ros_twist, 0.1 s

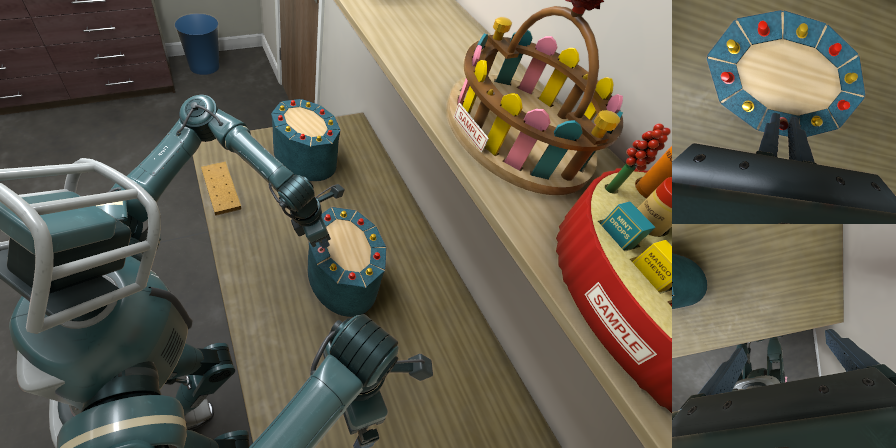R 385 -288 413, 0 0 -100, 0 -100 0, 110. L 502 143 208, 34 -1 -94, 0 -100 1, 13. Base. Camera 263 -437 1080, 26 56 -79, 94 -33 7

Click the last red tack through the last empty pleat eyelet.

right_twist: {linear: {x: 0.000, y: 0.000, z: 0.000}, angular: {x: 0.00, y: 0.00, z: 0.00}}
right_gripper: {position: 0.110}
left_twist: {linear: {x: -0.006, y: 0.000, z: -0.020}, angular: {x: 0.00, y: 0.00, z: 0.00}}
left_gripper: {position: 0.000}
cmd_vel: {linear: {x: 0.000, y: 0.000}, angular: {z: 0.00}}
